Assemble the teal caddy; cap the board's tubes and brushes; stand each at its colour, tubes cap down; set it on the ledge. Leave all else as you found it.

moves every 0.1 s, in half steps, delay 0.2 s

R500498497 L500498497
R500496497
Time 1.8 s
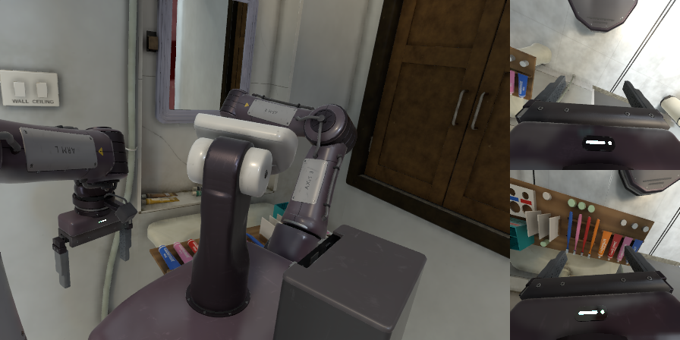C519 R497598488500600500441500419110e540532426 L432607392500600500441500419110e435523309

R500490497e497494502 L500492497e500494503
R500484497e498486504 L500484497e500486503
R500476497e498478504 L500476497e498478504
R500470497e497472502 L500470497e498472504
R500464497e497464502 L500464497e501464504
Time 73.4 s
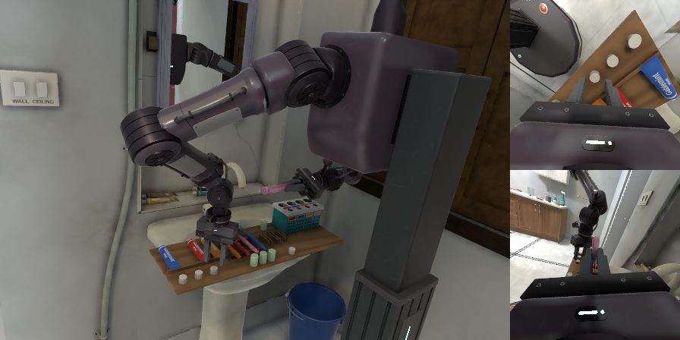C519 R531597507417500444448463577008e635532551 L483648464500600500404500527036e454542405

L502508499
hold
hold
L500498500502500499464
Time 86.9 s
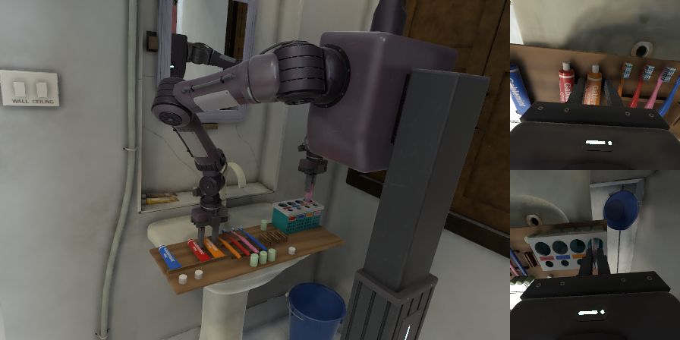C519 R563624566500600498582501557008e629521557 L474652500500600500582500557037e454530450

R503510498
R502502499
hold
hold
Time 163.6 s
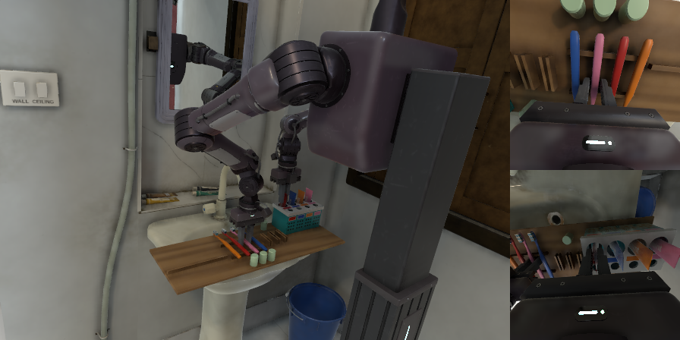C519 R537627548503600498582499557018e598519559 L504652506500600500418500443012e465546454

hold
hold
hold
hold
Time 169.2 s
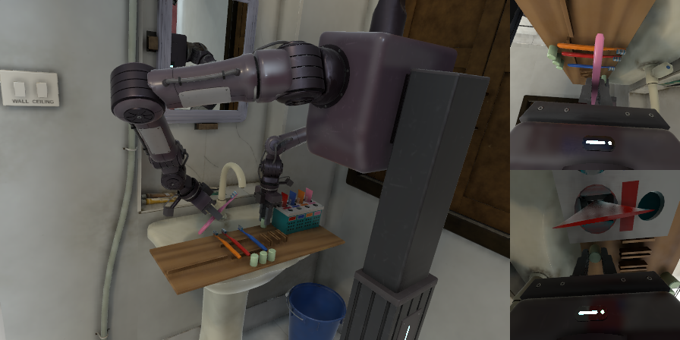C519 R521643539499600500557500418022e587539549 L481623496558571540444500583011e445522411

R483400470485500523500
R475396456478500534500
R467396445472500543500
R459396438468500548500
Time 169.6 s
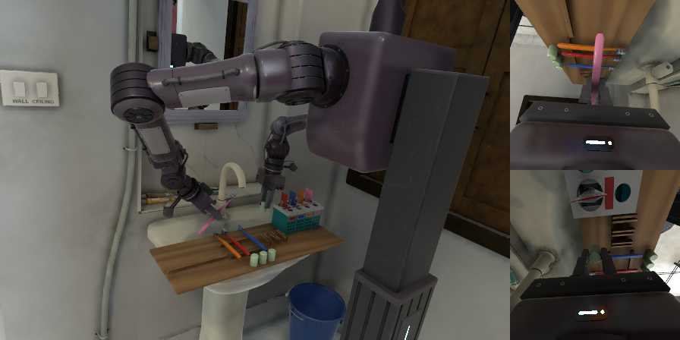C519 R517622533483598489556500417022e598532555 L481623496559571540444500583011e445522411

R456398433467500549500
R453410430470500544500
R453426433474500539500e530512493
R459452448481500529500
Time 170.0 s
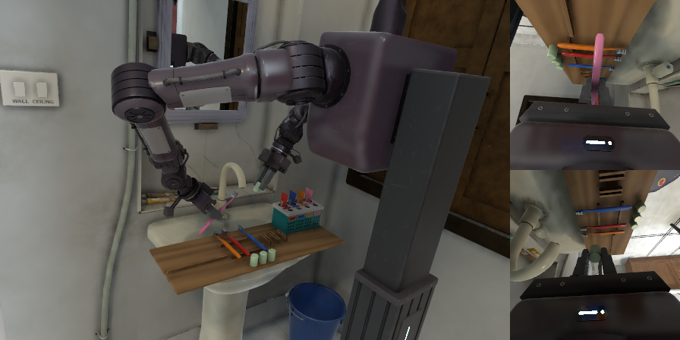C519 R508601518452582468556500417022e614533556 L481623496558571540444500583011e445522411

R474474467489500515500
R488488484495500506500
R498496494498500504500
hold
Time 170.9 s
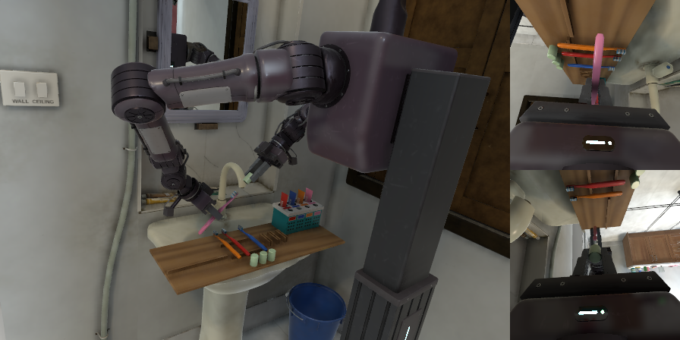C519 R502594510441570460556500417022e615535555 L481623496558571540444500583011e445522411

R491518492
R485524486
R481526484
R481526484
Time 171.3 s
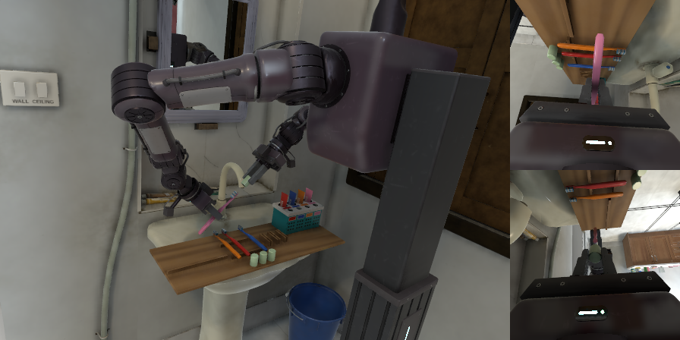C519 R500598509441570460556500417022e613537554 L481623496558571540444500583011e445522411

R482522486
R485520486
R486520488
R483522487
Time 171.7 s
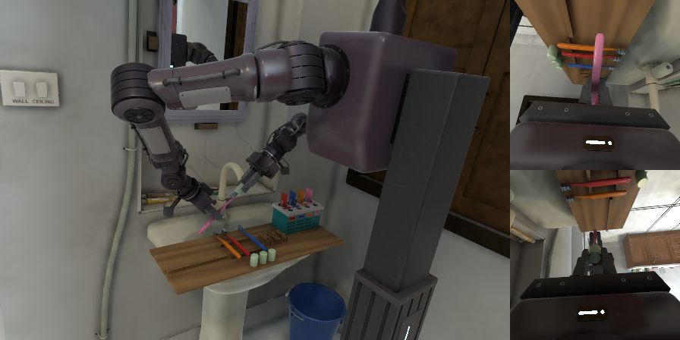C519 R495603505441570460556500417022e608541552 L481623496558571540444500583011e445522411

R483522487
R483522487
R485522486
R485522486
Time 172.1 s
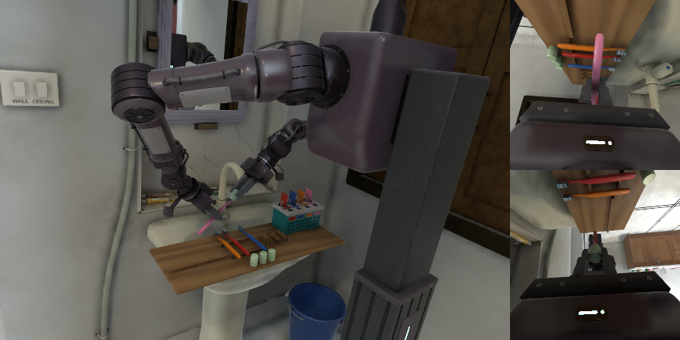C519 R491608503441570460556500417022e603544550 L480624496557572539443500582011e445522411

hold
R499508496
R507498500
R514490505
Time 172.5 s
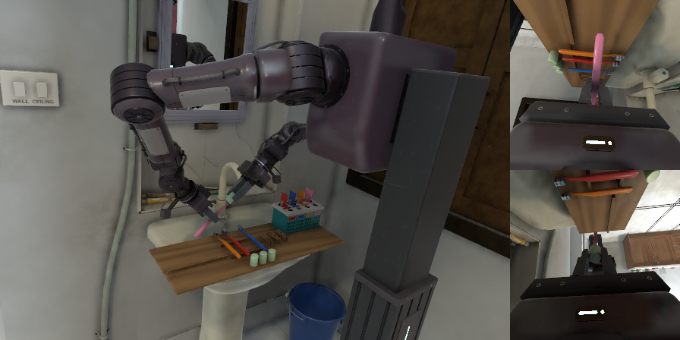C519 R490609502441570459557500418022e602544550 L479625495557572539443501582011e445522410

R514490505
R511492505
R507494502
hold
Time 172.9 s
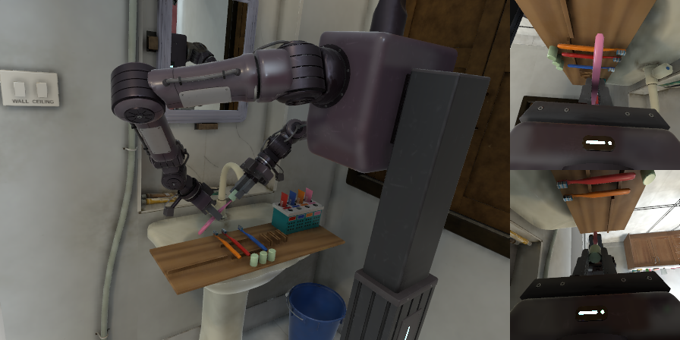C519 R492607503441570461556500417022e604543551 L481623496558571540444500583011e445522411

hold
L500500497500500500517
hold
hold
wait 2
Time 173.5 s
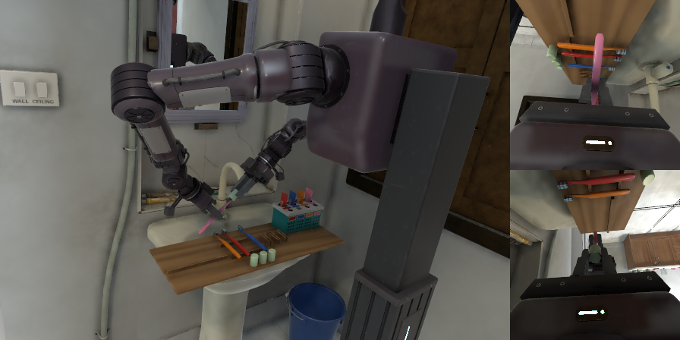C519 R492607504441571460556500417022e604543551 L481623496558571540443500582012e445522411

hold
L500494497
L495488494
R504496499 L488482491
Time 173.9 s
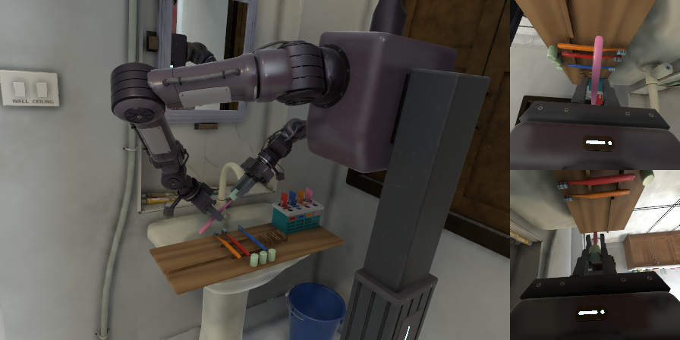C519 R492607504441570460556500417022e604543551 L481623496558571540444500583028e445522410

R508496501502500499500 L485478489
R522488513504500495500 L488482491497496500500
R546476528509500488500e517464520 L499492496490492500500
R570466545513500481500 L509504498477478502495
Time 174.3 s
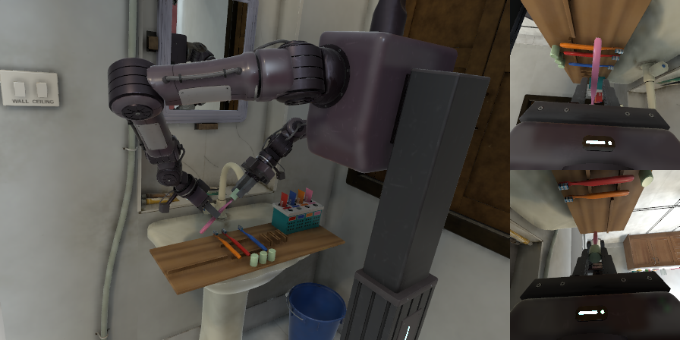C519 R494606505442572461556500417022e606542552 L478619494558571540442501582028e445520407

R591462557515500474500 L517514503458458504500
R602462564519500471500 L524524502445442506500
R606462566520500470500 L529530506440430509500e497512554
R607466568519498469500 L528534507441422514500
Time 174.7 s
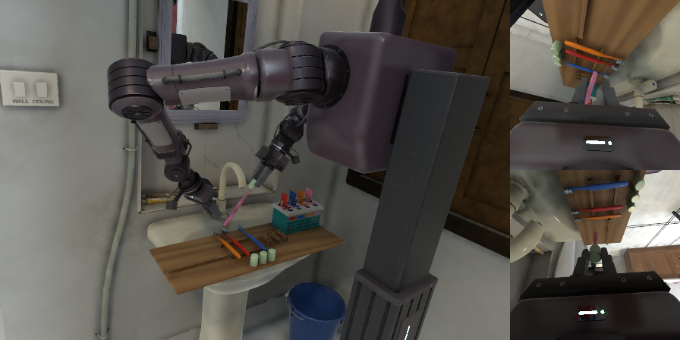C519 R512598517456585471556501417022e614530557 L481622494546583533422520559023e445521410

R607468568519498469500 L526536508446418517500
R607468568519500469500e529432509 L526538505451416521500
R610468568519500469500e528414507 L524538505458414524500
R611470570517500470500e531408502 L521536505468422524500
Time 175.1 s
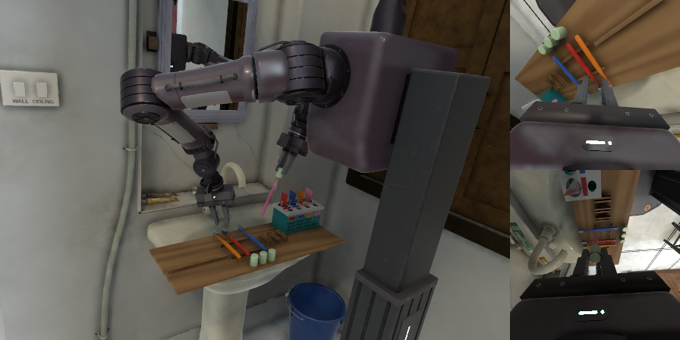C519 R534591533476596485556501417022e622517559 L486631496520597515403522493023e446527426

R610474568516500471500e532410494 L517534503477438522500
R606482566515500477500e537426486 L513528501485458516500
R598490562510500483500e552446479 L507516500494478509500
R578498549506500491500e546468478 L502506499498492504500
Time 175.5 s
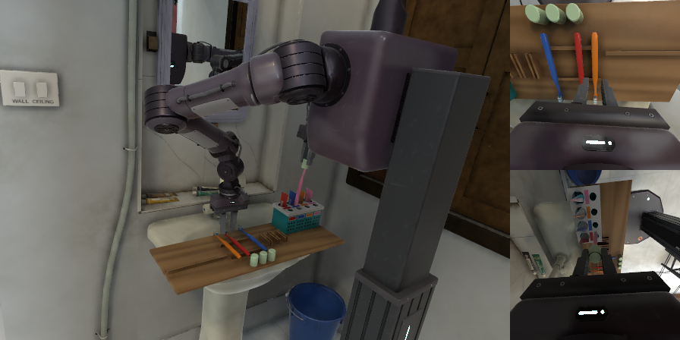C519 R558586549496600498556500417022e631499557 L490638497502600500416501446023e453535442

R553504531
R529504516
R511502505
hold
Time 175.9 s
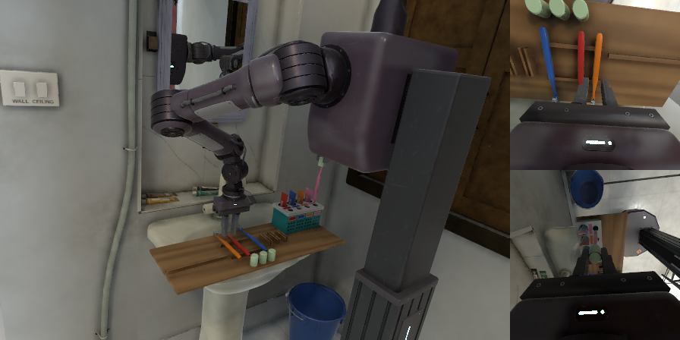C519 R570586557499600500557500417022e640496553 L490639497500600499418499443023e453536443

hold
hold
hold
hold
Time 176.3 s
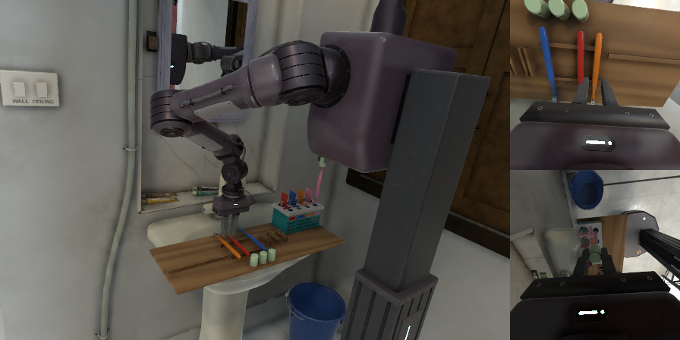C519 R570586557500600500556500417022e640496553 L490639497500600499417499444023e453536443

hold
L498500497
R498498497
hold
L499498496
hold
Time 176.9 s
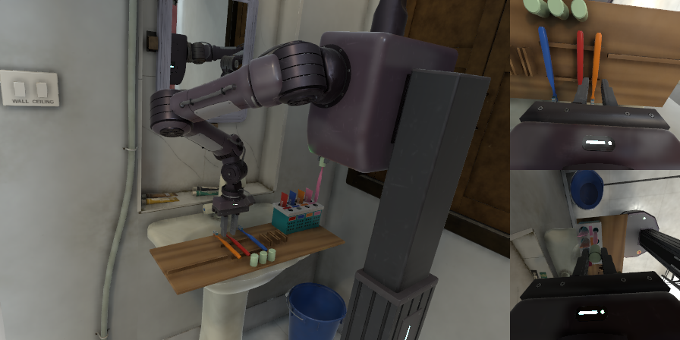C519 R570586557500600500557500417022e640496554 L490640497500600499417499444023e453536443

hold
R502502496502500499500 L500508497
R502508496 L500518497502498499500
R502518496503500498500 L502532496
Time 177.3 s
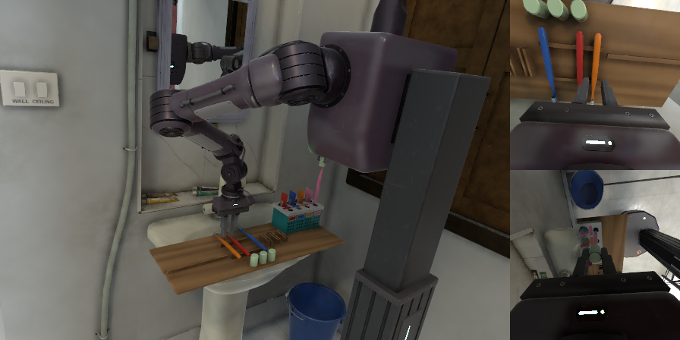C519 R570586557500600500556500417022e640496554 L490640497500600499417499443023e453536443

R502528496 L502544496
R502542496502500499500 L502544496
R500556497 L500534497e510512510
R500564497 L500522497e506504508
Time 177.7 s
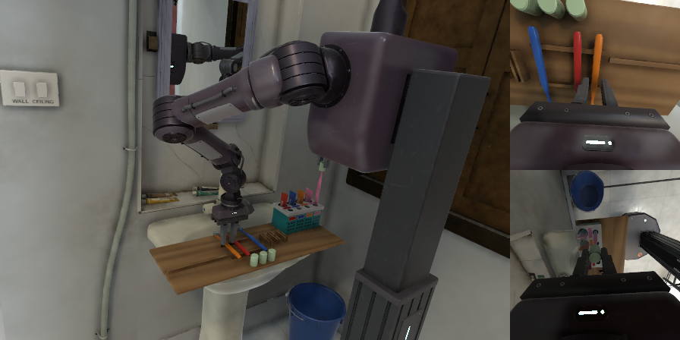C519 R571593557502600502556501417022e638498555 L490649497500600500418500443023e455540443

R500564497 L500508500
R500556497
R500544497
R500524497
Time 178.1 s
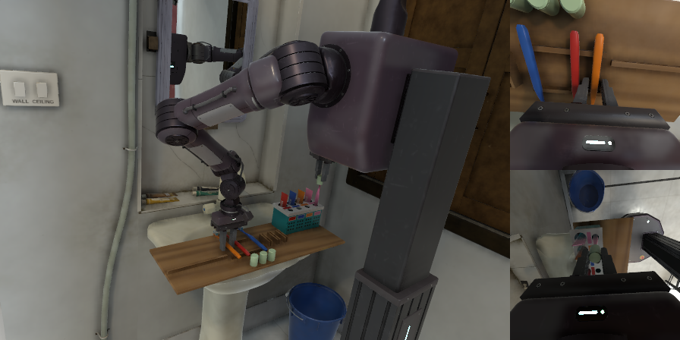C519 R571607557502600502557500418022e635503557 L490652497500600500418500443023e456541444

R500510497e488498504
Re488494504
hold
hold
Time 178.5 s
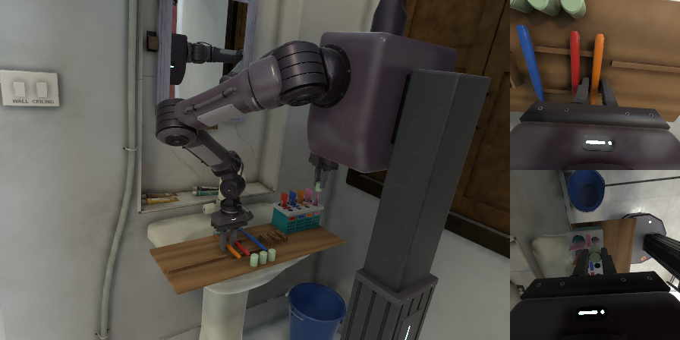C519 R571611557501600502556501417022e633504557 L490652497500600500418500443023e456541444

R500498497500500500512 L500500497501500502477
hold
hold
hold
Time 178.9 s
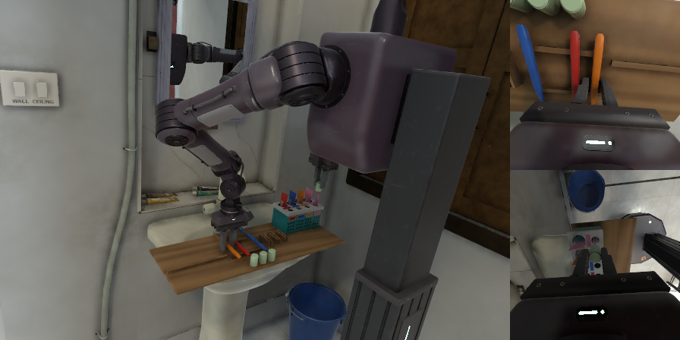C519 R571611557501600502556501417022e633503557 L490652497500600500418500443017e456541444

hold
hold
hold
hold
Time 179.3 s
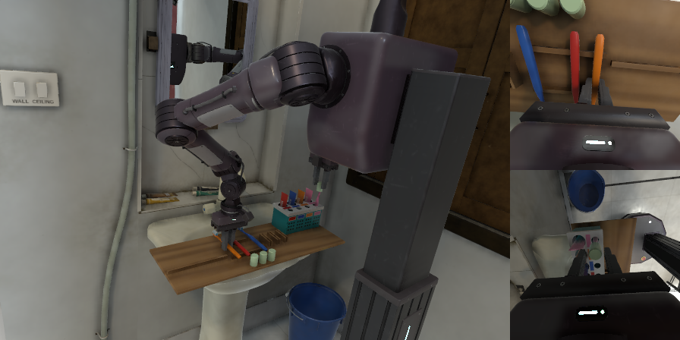C519 R571611557501600502556501417034e633503557 L490652497500600500418500443011e456541444

hold
hold
hold
hold
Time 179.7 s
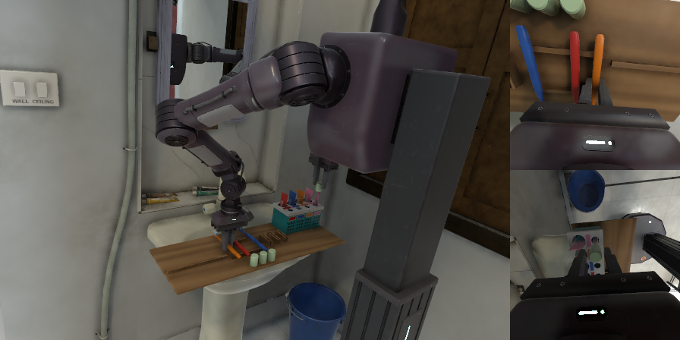C519 R571611557501600502556501417034e633503557 L490652497500600500418500443011e456541444

L500498500
R499490498 L499490498
R496480495 L499478498
R486474478 L499466498500504497500
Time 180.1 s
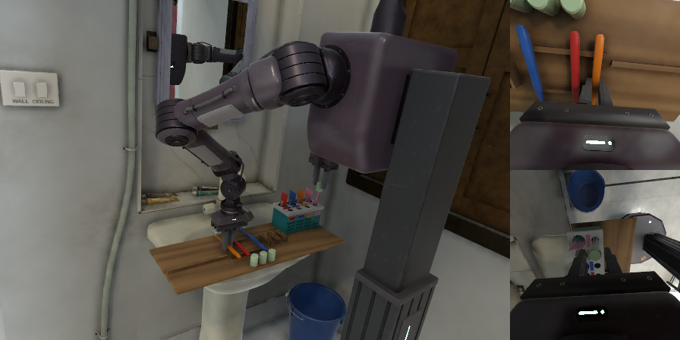C519 R570610557501600502556501417034e633503557 L490651497500600500418500443011e456541444

R475474459 L499456496502510496500
R455488439500500500500 L495454496510526490500
R442508421 L492458499517546483500
R435522409 L489462498526564478500e469456444
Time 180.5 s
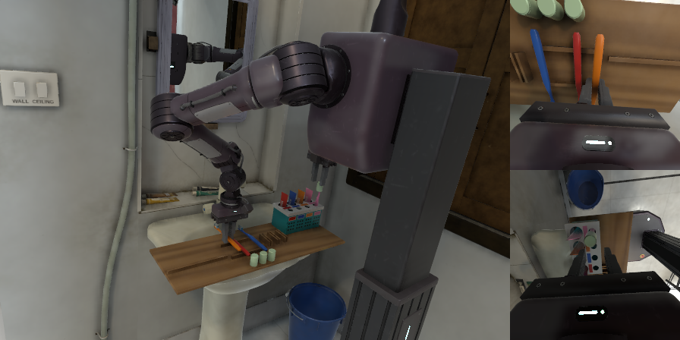C519 R565606549501600502556501417034e628502558 L490642497503600504413505452011e452536439

R434528410 L487462499532576476500
R435532409498500501500e394532504 L486464498541580478500
R436534410e392534495 L486464498546578481500
R438536412e392540485 L486464498552576486500
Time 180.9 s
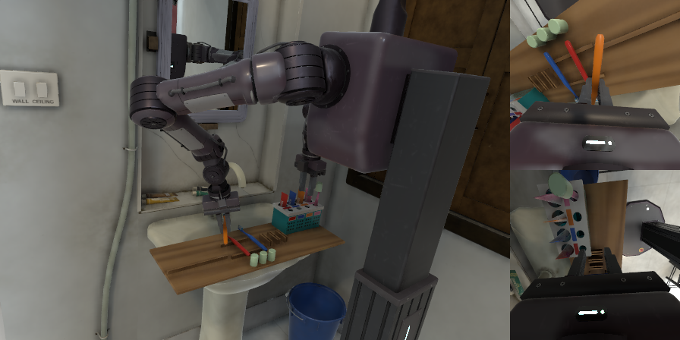C519 R551612529502600501556500417034e606508561 L487634497526595519403525507011e446527425

R440538412e398546476 L483464497556574489500
R440540415e404548467 L482466496558568492500
R440542415498500501500e409548458 L485470496555560494500
R440544415e416550450 L489478498543544498500
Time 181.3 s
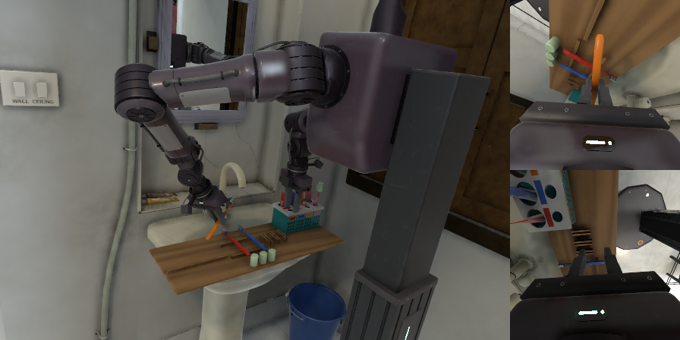C519 R537621509502600501556500417034e583518555 L483627496549580535426516565011e445522413

R442548418500500503500e420546442 L494484499527526500500
R448550426 L500492500513512501500
R457550435
R471542454
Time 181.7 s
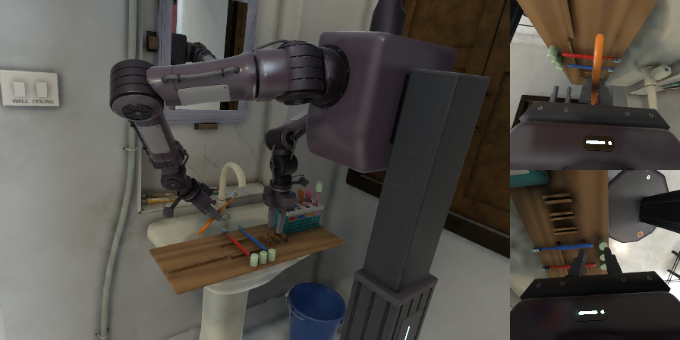C519 R524632491501600501556500417034e565529542 L481623496558571540443500582011e445521411

R484528475
R495512489 L504498499
hold
hold
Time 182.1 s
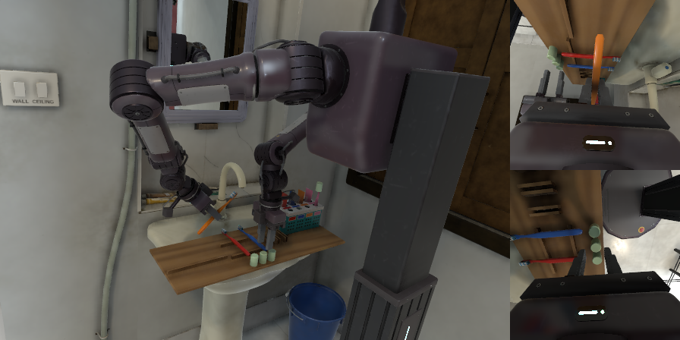C519 R519639484501600501556500417034e560534535 L481623496558571540443500582011e445521411

hold
hold
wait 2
R504500502 L503498500
hold
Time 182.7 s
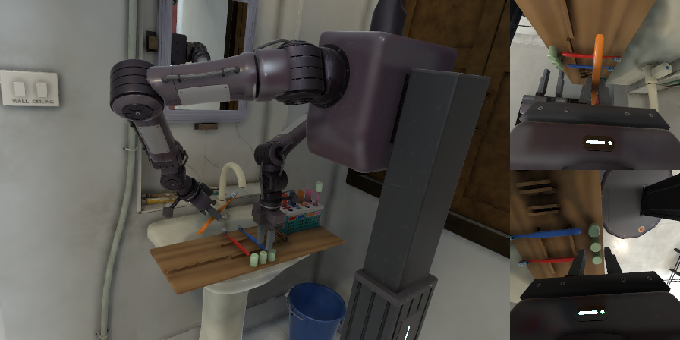C519 R519639484500600500556500417034e560534535 L481623496558571540443500582011e445521411

R504498502
R503498500 L504498499
hold
R502500499
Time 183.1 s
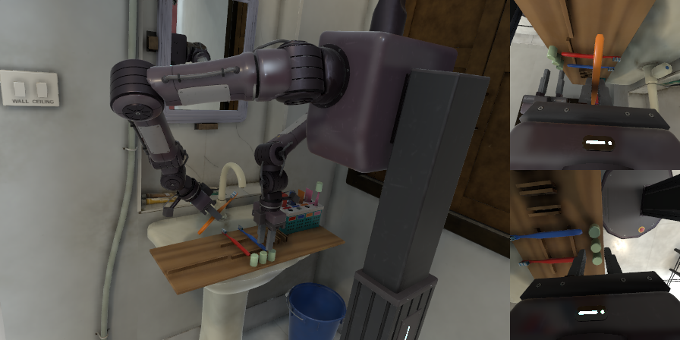C519 R520639485500600500556500417034e560534535 L481623496558571540443500582011e445521411

R502510499
R503522498
R503536498
R503544498
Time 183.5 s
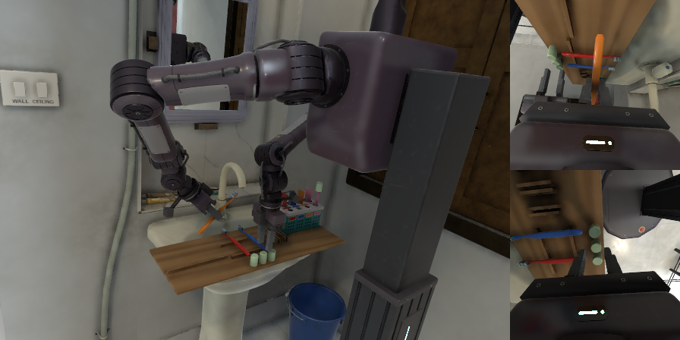C519 R519640485501600501556500417034e560535534 L481623496558571540443500582011e445521411

R502534499
R502518499
R502506499
R503502500
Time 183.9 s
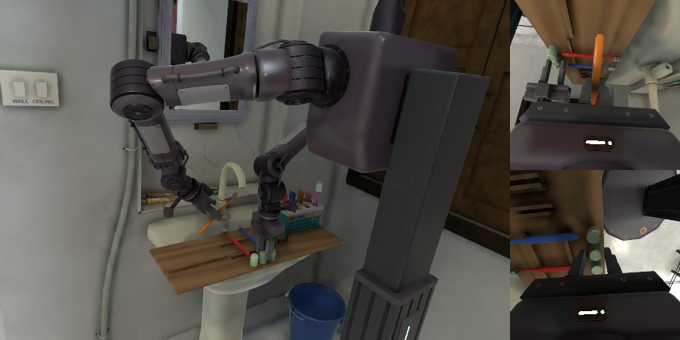C519 R520648484501600501556500417034e560539532 L481623496558571540443500582011e445521411

hold
R503498500500500500466
hold
hold
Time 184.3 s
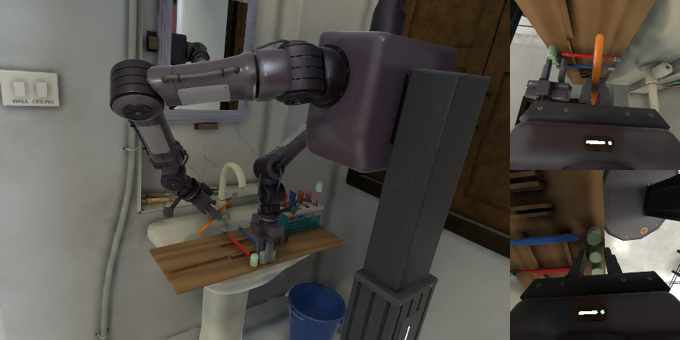C519 R520649484501600500556500417034e560540532 L481623496558571540443500582011e445521411

hold
hold
hold
hold
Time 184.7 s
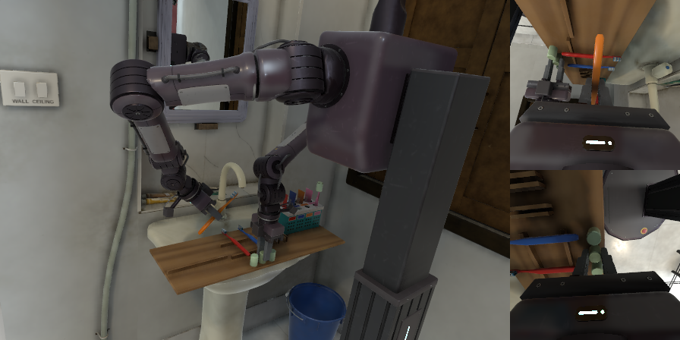C519 R520649484501600500556500417022e560540532 L481623496558571540443500582011e445521411

hold
hold
hold
R502488499
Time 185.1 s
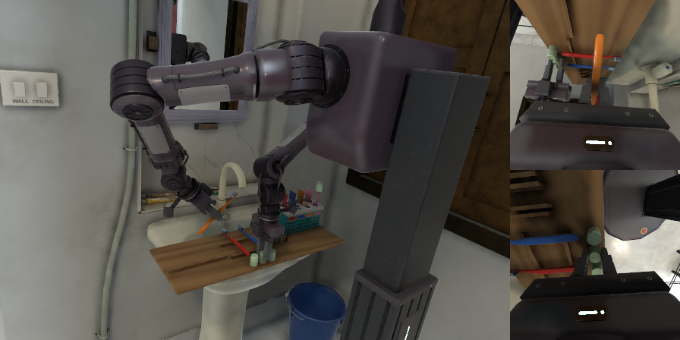C519 R519649484501600500556500417022e560540532 L481623496558571540443500582011e445521411

R503474500
R502454503498500501500e499472518
R500432507498500504500e505458531
R492414516492500513500e531452552
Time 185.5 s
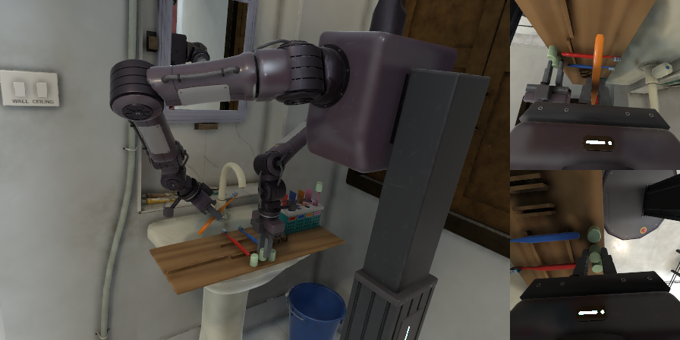C519 R519643485500600500556500417022e560536534 L481623496558571540443500582011e445521411

R487404529484500522500e563448573
R480400544476500535500e600444585
R472398553470500544500 L503498500500500500500
R468398558468500548500 L503498500
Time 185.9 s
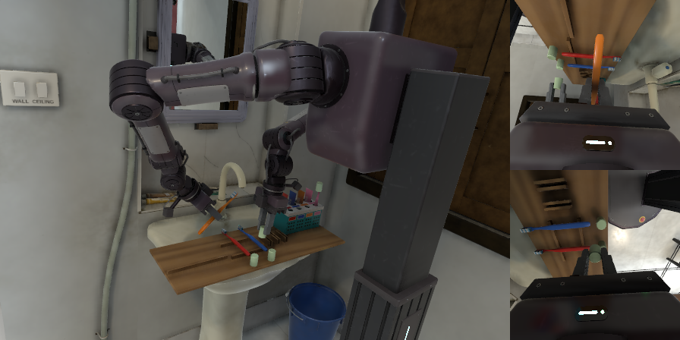C519 R516623491484598489556500417022e573525549 L481623496558571540443500582011e445521411

R463402562468500548500
R458410561472500546500
R457424556475500541500e588494508
R466448542481500529500e546496501
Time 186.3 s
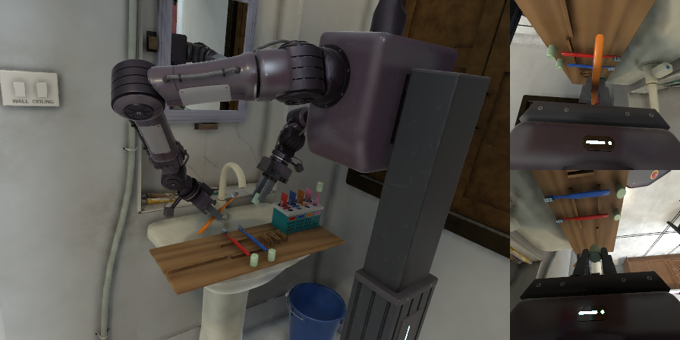C519 R508602504452582468556500417022e603519559 L481623496558571540443500582011e445521411

R475470526487500517500
R487488512
R500498503500500503500
hold
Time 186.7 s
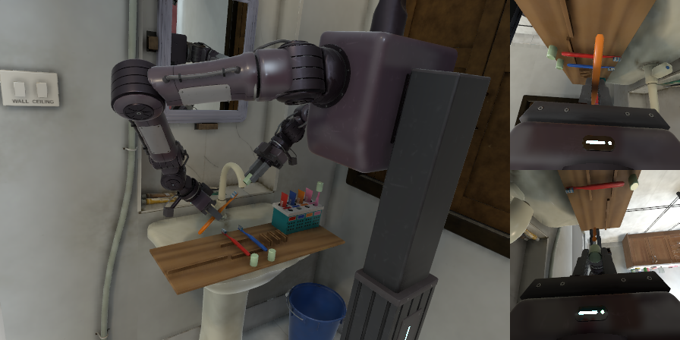C519 R501594510442571460556499417022e610519560 L481623496558571540443500582011e445521411

hold
hold
R502498499
hold
hold
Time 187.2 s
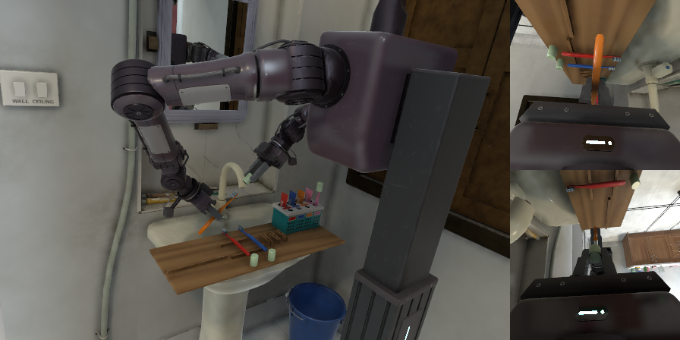C519 R501594510441570460556500417022e610519560 L481623496558571540443500582011e445521411

R500504497
R497508492
R491516487
R485524486
R481528484
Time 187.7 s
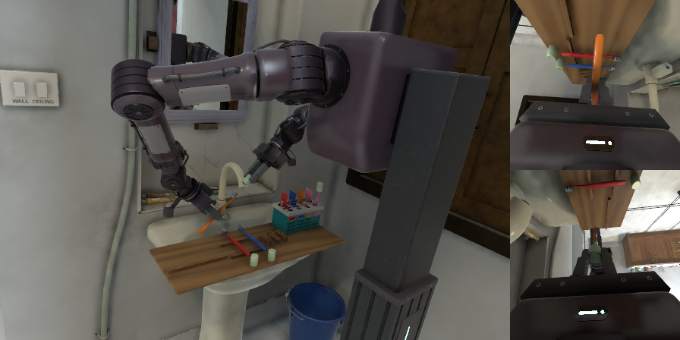C519 R500596509441570460556500417022e608520559 L481623496558571540443500582011e445521411

R482526486
R485520486
R486518488
R486520488
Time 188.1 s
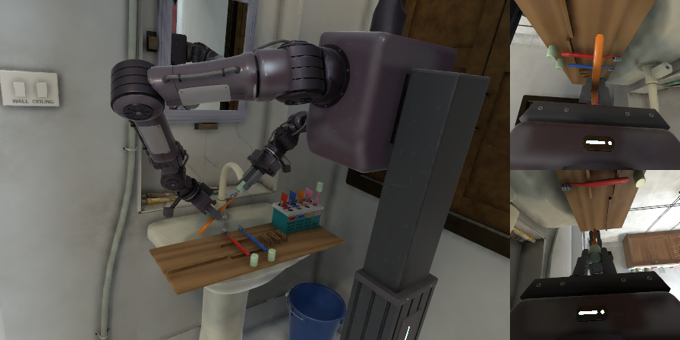C519 R496602506442571460556500417022e602524558 L481623496558571540443500582011e445521411

R485522486
R483522487
R482520486
R485522486
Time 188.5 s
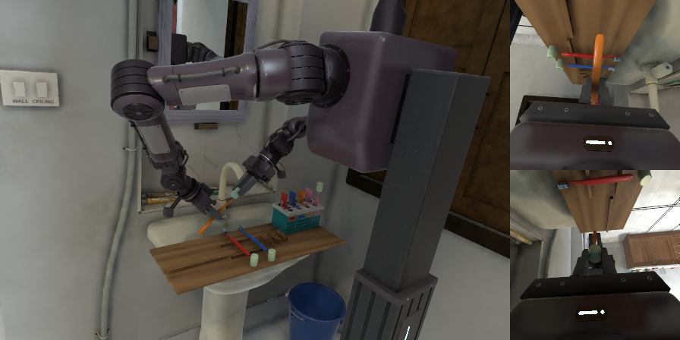C519 R492606503441570460556500417022e597528556 L481623496558571540443500582011e445521411

R485522486e471510491
hold
R498506494
R507496500
